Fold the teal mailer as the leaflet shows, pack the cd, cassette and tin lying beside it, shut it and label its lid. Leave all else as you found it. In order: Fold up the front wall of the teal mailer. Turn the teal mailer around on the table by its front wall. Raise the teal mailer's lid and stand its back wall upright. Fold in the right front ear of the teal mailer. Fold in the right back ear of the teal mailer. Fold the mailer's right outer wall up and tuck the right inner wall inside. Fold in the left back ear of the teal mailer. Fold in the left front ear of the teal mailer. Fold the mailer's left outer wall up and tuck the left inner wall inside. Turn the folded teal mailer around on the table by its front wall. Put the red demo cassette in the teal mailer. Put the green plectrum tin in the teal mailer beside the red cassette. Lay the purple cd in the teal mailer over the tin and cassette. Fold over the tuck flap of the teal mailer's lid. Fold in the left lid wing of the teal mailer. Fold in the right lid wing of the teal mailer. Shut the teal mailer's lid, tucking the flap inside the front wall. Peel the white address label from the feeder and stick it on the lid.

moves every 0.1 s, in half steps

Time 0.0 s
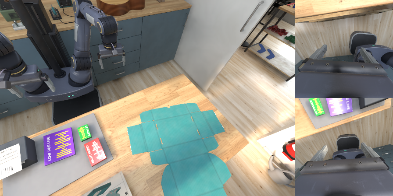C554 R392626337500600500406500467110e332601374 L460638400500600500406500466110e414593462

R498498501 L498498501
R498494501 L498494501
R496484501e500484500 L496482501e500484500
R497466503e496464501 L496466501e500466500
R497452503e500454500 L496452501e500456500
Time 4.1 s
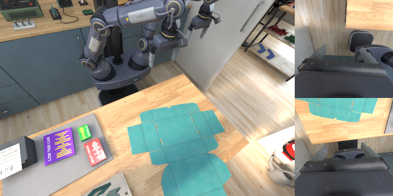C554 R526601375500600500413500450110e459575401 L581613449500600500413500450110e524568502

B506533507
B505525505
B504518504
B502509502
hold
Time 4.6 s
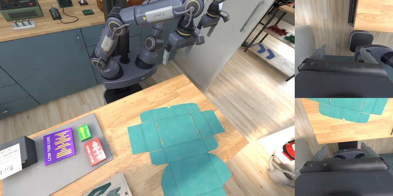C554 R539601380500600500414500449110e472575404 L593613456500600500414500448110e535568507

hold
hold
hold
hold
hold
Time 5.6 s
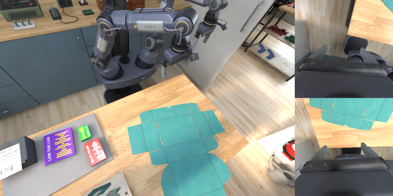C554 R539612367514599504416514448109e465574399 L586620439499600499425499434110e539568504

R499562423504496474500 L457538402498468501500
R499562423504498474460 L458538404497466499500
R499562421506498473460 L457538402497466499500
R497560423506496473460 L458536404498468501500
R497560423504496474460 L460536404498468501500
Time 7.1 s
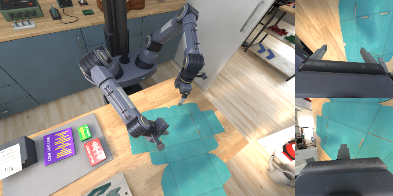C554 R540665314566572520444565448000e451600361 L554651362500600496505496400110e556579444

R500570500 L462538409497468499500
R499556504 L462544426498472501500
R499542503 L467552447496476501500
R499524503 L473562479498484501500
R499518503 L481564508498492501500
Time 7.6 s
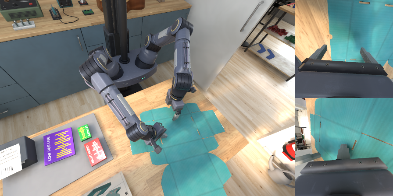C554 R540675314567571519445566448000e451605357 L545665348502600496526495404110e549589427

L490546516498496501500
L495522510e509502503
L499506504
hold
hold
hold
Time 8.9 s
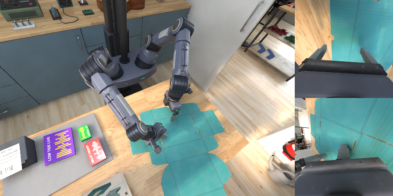C554 R540675314567571520445566448000e451605357 L545670349501600495527494404110e551589428

L503544491
L507538483
L508510479
L505480484
L503460482
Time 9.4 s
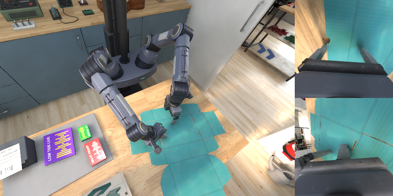C554 R540675314568571519445566448000e451605357 L546674346501600497527496404110e551593423

L501446477
L503444470
L509450462
L511462461
L507476475
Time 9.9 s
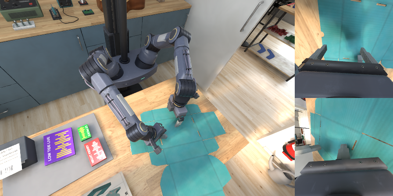C554 R540675314568571519445566448000e451605357 L548662337501600495527495404110e548596419

hold
hold
L501500502500500500460
L501500502500500500460
L501500502500500500460
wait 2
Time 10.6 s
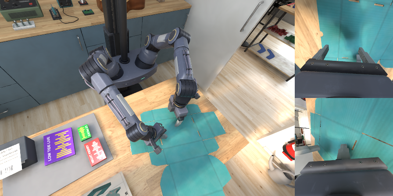C554 R540675314568571519445566448000e451605357 L548662337501600495527495404091e547597418

L501498502500500500460
L501498502500500500460
L501500502500500500471
hold
hold
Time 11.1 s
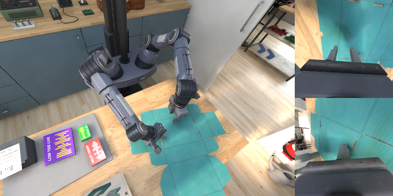C554 R540675314568571519445566448000e451605357 L548662337501600495527495404040e547597418

L499498504500500500460
L497500511502500499500
L494502521504500501500
L494502527507500502500
L494502527507500502500
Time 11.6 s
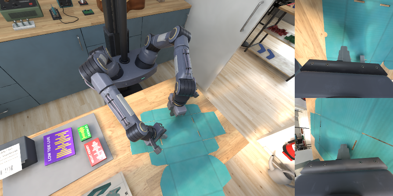C554 R540675314568571519445566448000e451605357 L547662341501600499527499404000e547595420

L496502516
L498500507
hold
hold
R499518509 L499506509498500501540
R499520509 L498514513498502501540
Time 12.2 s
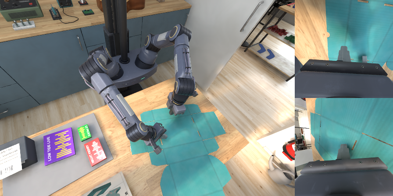C554 R540675314568571519445566448000e451605357 L547664343500600499527499404000e548594421

R499522509 L497516518497502499540
L496516516497502499540
L498516515497502499540
L500514515496500501540
L498514515496500501540
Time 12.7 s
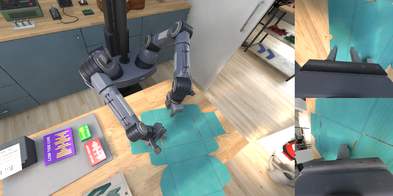C554 R540675314568571519445566448000e451605357 L546668347501600497526497403049e550591425

L496516516497502499540
L496516516497502499540
L498516515497502499540e511498509
L500518508
L500520500
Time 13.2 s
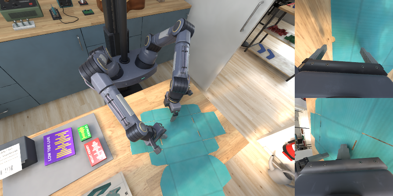C554 R540675314568571519445566448000e451606357 L545673350502600495524495403110e551590427

L501520496
L503518495
L503512495
L502504493
L503498491
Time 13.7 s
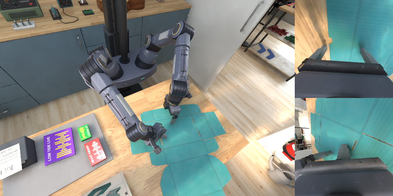C554 R540675314568571519445566448000e451606357 L546676348502600495524495403110e551592425

L503498491
L503500491
L503500489
hold
hold
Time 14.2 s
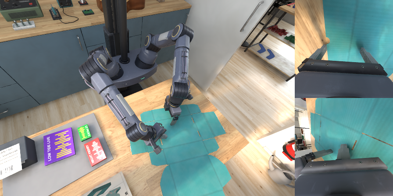C554 R540675314568571518445566448000e451606357 L546676346501600496524496403110e551594423

hold
hold
L502500493
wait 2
L501494491
L503484489
L502472485
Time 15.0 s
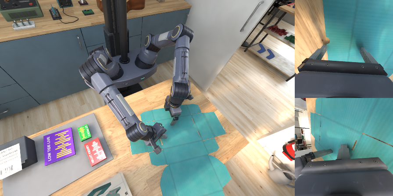C554 R540675314568571518445566448000e451606357 L547675346501600497524497403110e551594423

R499524509501498504500 L502464480
L502456474
L504450465
L506450452
L509460447494498500460
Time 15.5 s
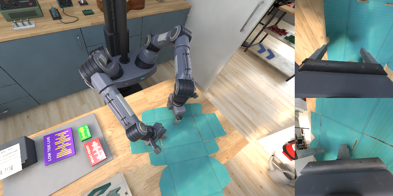C554 R540675314568571518446566448000e451606357 L548664341501600498524498403110e548596420

L506480458492498500460
L501498477492498500460
L498506488
L500512485491498499460
L500518485491498499460
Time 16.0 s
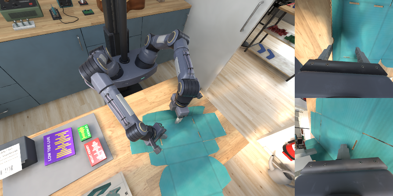C554 R540675314568571518446566448000e451606357 L549659337501600498523498403069e546599416

L498524488491498499471
hold
L498530492
hold
L497530497498498501460
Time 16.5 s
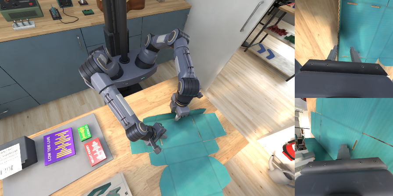C554 R540675314568571518446566448000e451606357 L549658337502600496523496403041e546598417

L495532506501498502500
L492534515503498501500
L489534524504498501500
L490534528507500502500
L491536519507500502500
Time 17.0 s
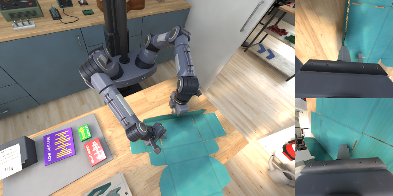C554 R540675314568571518446566448000e451606357 L548658340501600497524497403000e548595420

hold
L495536504
hold
hold
hold
L496520499
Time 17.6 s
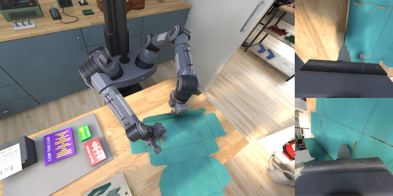C554 R540675314568571518446566448000e451606357 L548658341501600498524498403000e548595420

L497504499504502501500
L497492499
L498482501498502501540
L499478504496502499540
L498484507496502499540
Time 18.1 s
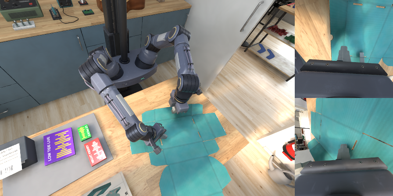C554 R540675314568571518446566448000e450606357 L548655341501600499523499403000e547594420

L498492507496500499540
L499496509496500499540
L499496509496500499540
L499496509496500499540
L500496506498500501540
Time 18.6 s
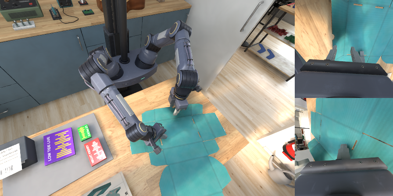C554 R540675314568571518446566448000e450606357 L547654343502600495522495403052e548591424

L501498504500500500540
L500500500500500500540
L500500500500500500530
hold
hold
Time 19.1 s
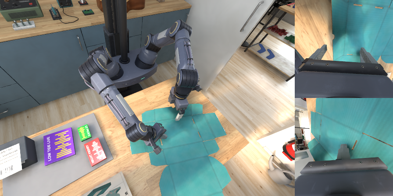C554 R540675314568571518446566448000e450606357 L547653343501600495522495403110e548591424

L502524499503500501500
L503548495504500501500
L502560493507500502500
L502552493507500502460
L501532496504500501460
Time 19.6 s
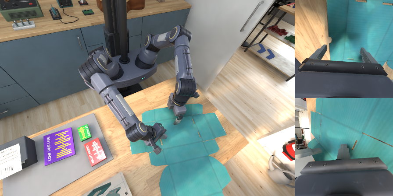C554 R540675314568571518446566448000e450606357 L548664341500600500523500403110e548596420

L500508500500500500460
L499494503498500501460
L500492500500500500460
L499492498500500500460
L500490500500502500460
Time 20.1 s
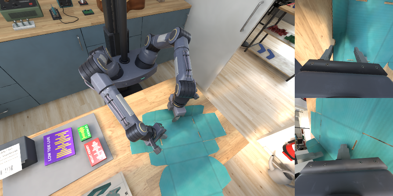C554 R540675314568571518446566448000e450606357 L548664341500600501523500403060e548596419

L500490500498502501460
L500490500498500501460e506502500
L500494500500500500469
hold
hold
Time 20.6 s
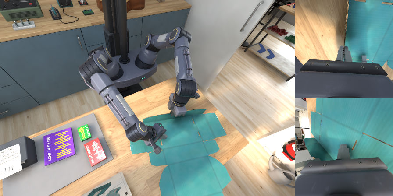C554 R540675314568571518446566448000e450606357 L548663341500600500522500403003e548597419

L501498502
hold
L501498502500500500500
hold
R499516509 L501498504500502500500
R494484508 L508498506500506500500
R485446505 L518498511500514500500
R469420495 L533498519500528500500
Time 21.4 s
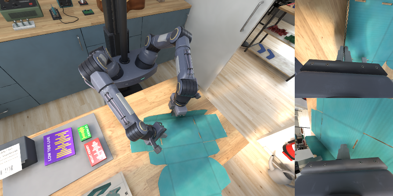C554 R538670314567572519445566448000e450603359 L550663342500600499518499402003e549596420

R455418489 L544498528500542500500
R438426482 L559500534502556499500
R428432478 L566500538502562499500
R423436476 L566500538502568499500
R428440478 L561500534502570499500
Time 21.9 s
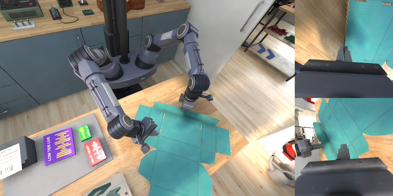C554 R523651309567572519445565448000e441596362 L564662350500600499468499405003e559594428

R454462487 L553500530502570499500
L543500524502570499500
L538500520501572497500e529512512
L525500513501570497500
L515500508499572498500
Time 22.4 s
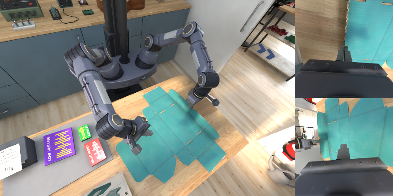C554 R517647307567572519445565448000e438595363 L575662355500600500418500443003e567595433

L504500501500572500500
L494500494499572498500
R499500509 L486500490499572498500
R501504544505500503500 L476500484499570498500
R505508582511500507500 L471500480499570498500
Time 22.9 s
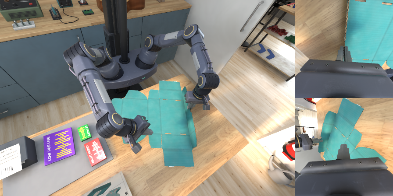C554 R517647310566572520444565449000e437593364 L573662353499600500400499505003e568598431

R507512603513500509500 L463498476499572498500
R505512605513500507500 L460498473499572498500
R505512605513500507500 L453500469499572498500
R505512603511500509500 L451500469497570499500e485524465
R507514603513500509500 L450500465498570501500
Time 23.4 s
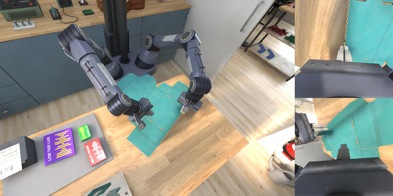C554 R519651337561574528439567457000e433582375 L562662345500600500424500565003e564603423

R510518600513498507500 L452500467498566501500
R518530585510498505500 L468500478498542501500
R526542565506500505500 L490498495497514499500
R539558546503500503500
R545566532
